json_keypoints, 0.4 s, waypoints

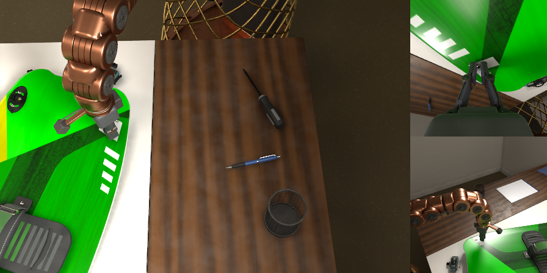R 731 291 66, -1 -1 -100, -17 -98 1, 9. Camera 954 838 1082, -32 -33 -89, -69 72 -1
{"arm": {"points": [733.0, 292.6, 185.6, 733.8, 305.6, 65.5, 728.8, 277.3, 65.8]}}

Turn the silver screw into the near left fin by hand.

{"arm": {"points": [732.8, 292.8, 184.5, 743.7, 297.6, 64.3, 719.7, 286.0, 64.6]}}
